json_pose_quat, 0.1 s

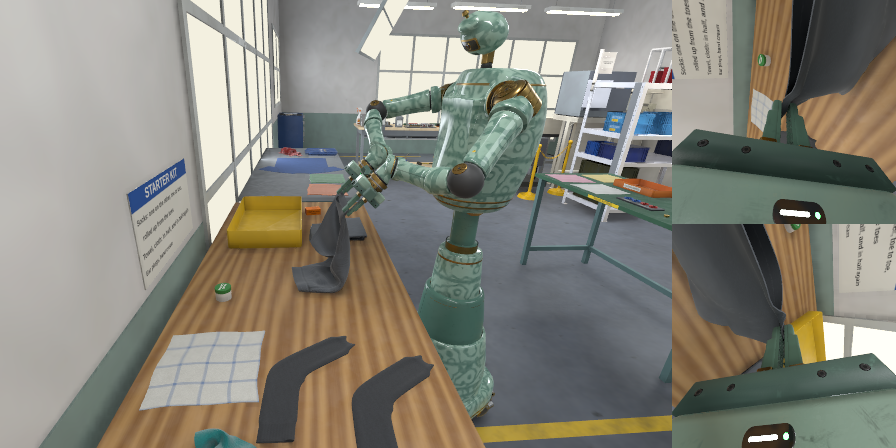R 493 -69 1124, 71 0 -71, 71 -2 71, 4. L 491 138 1120, 70 -1 -71, -71 1 -70, 9. Base. Camera 646 1290 1518, -9 -93 -36, -100 9 2
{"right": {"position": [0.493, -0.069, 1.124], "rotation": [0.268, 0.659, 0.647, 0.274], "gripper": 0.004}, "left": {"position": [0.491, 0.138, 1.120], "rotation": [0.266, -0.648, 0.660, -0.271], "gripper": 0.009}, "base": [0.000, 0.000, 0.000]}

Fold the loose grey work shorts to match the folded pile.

{"right": {"position": [0.482, -0.069, 1.107], "rotation": [0.268, 0.659, 0.647, 0.275], "gripper": 0.001}, "left": {"position": [0.481, 0.138, 1.102], "gripper": 0.005}}
